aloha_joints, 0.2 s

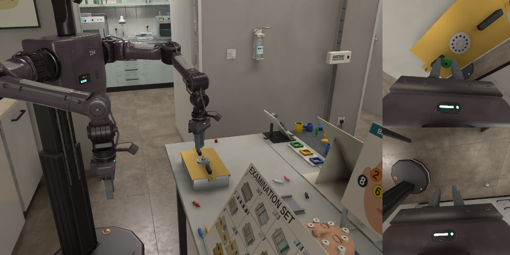R joints 105 64 -121 102 -72 3 -86, 455 -350 162, 0 0 -100, 54 -84 0, 28. L joints 88 23 -107 69 -72 4 126, 566 146 119, -1 -1 -100, -18 -98 1, 25. Torso joints 855. Base. Camera 1015 -1010 709, -36 85 -38, 93 38 -3
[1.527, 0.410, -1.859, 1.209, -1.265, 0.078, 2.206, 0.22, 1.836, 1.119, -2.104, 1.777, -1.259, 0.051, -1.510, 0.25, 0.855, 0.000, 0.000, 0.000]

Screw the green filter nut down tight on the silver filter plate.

[1.505, 0.265, -1.850, 1.017, -1.273, 0.100, 2.366, 0.00, 1.832, 1.117, -2.105, 1.776, -1.254, 0.049, -1.509, 0.25, 0.857, 0.000, 0.000, 0.000]
